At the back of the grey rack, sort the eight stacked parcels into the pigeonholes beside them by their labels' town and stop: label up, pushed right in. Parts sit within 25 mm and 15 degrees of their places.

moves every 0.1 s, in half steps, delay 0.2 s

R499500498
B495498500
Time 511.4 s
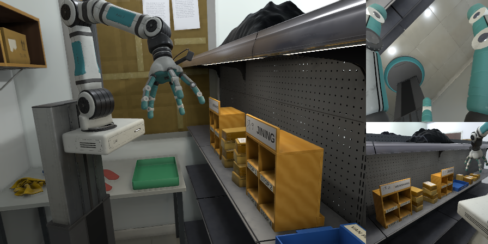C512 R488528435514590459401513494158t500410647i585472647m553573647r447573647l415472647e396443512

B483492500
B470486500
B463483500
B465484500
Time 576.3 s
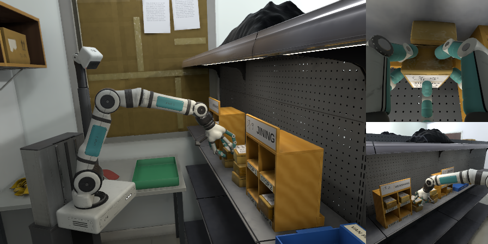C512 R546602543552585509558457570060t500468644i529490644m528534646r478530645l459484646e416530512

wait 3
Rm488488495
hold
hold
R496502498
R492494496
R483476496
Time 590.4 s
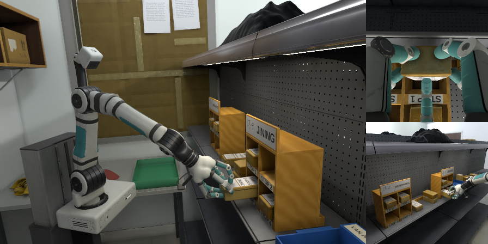C512 R532606454569572509550444566054t500469644i530489644m527535646r482524643l458483646e404527495

R538506505500500497500
R528506503t500499500m490488496r501499500l515508496
R517502502t500494501i503500500m494494497r498504501l508506497
R507500502t500485503i513497503m500502500r491513504l498502500
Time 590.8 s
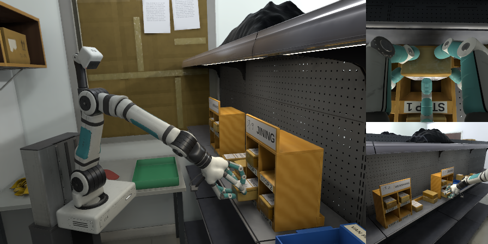C512 R541608456570571509549443566055t500468644i530489644m527535646r482524643l458483646e411528492

Rt500480502i519495503m504508500r487518503l492500500
Ri518495502m504508500r489515502l491500500
Rt500492500i510497500m504507500l492500500
R496500498i504498500m502503500l496500500
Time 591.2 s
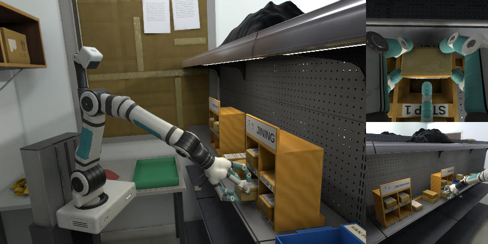C512 R542608456570571509549443566084t500450646i546485646m530541646r472539646l453484646e412529492

R489500496l499500500
R478498495m500499500
R462498495501502502500
R448498493
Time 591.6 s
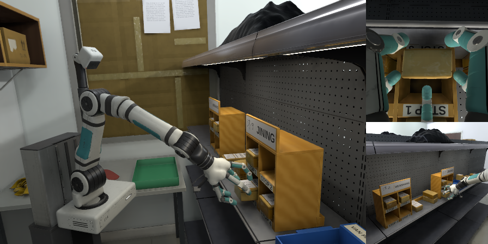C512 R540608455570571509549443566090t500447646i550483646m532543646r469542646l449484646e410528492

R440504493
R438512491500500503500
R454526494
R473534496
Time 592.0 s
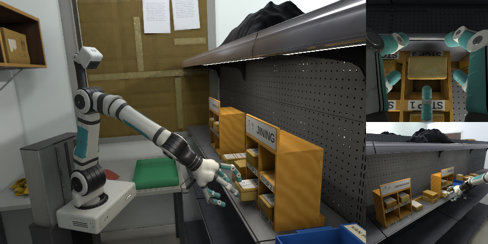C512 R528609454570571508550444566090t500447646i550483646m532543646r469542646l449484646e403526495

R497538500
R517530502
R535518505
R543506506
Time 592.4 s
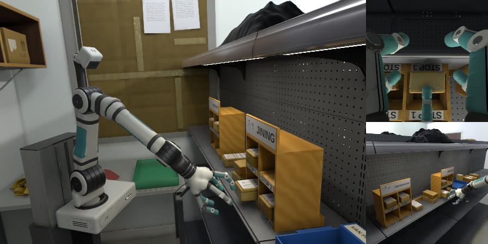C512 R528617454569572509550444566090t500447646i550483646m532543646r469542646l449484646e405527494

R542498504
R538496505
R527498504
R514498501
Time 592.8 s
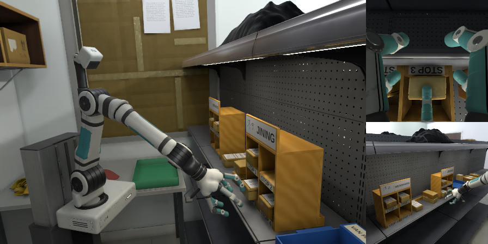C512 R537618455569572509550444566090t500447646i550483646m532543646r469542646l449484646e411529492

R506496501r499502500
Rr499502500
R497498500r499502501
Rr498502501
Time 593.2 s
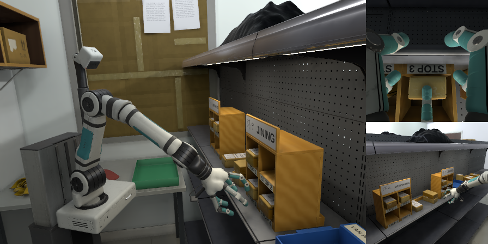C512 R539618455569572509550444566090t500447646i550483646m532543646r470542646l449484646e413529491

Ri501500500m500501500r498503501
R494498499t500496500i504499500m502503500r496506500l497498500
R492496499t500495500i505499500m502504500r494507500l496498500
R482492500r494507500
R473488502502500499500m501502500
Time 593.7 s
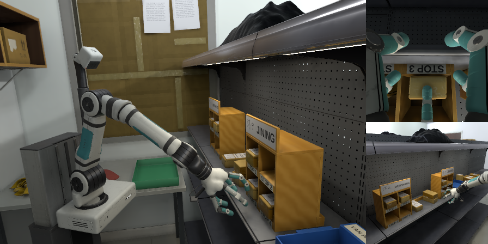C512 R538618455569572509550444566094t500445646i552483646m532544646r468545647l448483646e412529491

R466478512503496500500r500501500
R466468528505492503500r502498499
R475456549505490506500r502497499
R489448569505488509500r501498500
